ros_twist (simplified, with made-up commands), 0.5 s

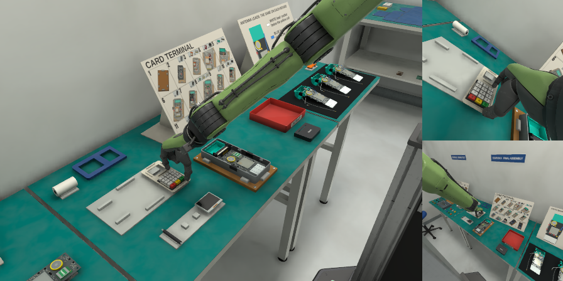R 320 -598 852, 0 1 -100, 1 -100 -1, 38, tips 15 10 125, 15 83 126, 6 43 74, -10 40 66. Base. Camera 804 -78 1443, -63 -52 -57, -64 77 0

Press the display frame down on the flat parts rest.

twist: {linear: {x: 0.000, y: 0.000, z: 0.016}, angular: {x: 0.00, y: 0.00, z: 0.00}}
gripper: {position: 0.038}
thumb: {thumb_x: 0.000, thumb_y: 0.000, thumb_z: 0.000}
index: {index_x: 0.000, index_y: 0.000, index_z: 0.000}
middle: {middle_x: 0.000, middle_y: 0.000, middle_z: 0.002}
ring: {ring_x: 0.000, ring_y: 0.000, ring_z: 0.000}
cmd_vel: {linear: {x: 0.000, y: 0.000}, angular: {z: 0.000}}
